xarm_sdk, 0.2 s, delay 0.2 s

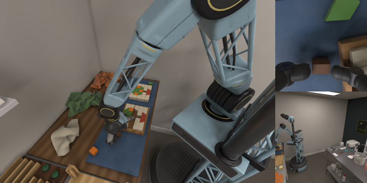R 364 420 35, 5 -11 -99, 38 -92 12, 31, tips 0 -28 158, 30 124 157, 0 25 160, -30 124 157. Camera 16 606 687, 56 -51 -65, -66 -75 3
arm.set_servo_cartesian([363.8, 420.0, 34.6, 173.4, -0.2, 22.4])
arm.set_gripper_position(170)
arm.move_thumb(0.0, -28.3, 157.7)
arm.move_index(30.3, 124.1, 157.4)
arm.move_middle(0.0, 25.5, 160.0)
arm.move_ring(-30.3, 124.4, 157.1)

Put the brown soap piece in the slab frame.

arm.set_servo_cartesian([363.6, 419.9, 35.1, 173.4, -0.2, 22.4])
arm.set_gripper_position(116)
arm.move_thumb(0.0, -23.3, 157.7)
arm.move_index(30.3, 123.9, 157.4)
arm.move_middle(0.0, 20.5, 160.0)
arm.move_ring(-30.3, 124.4, 157.0)
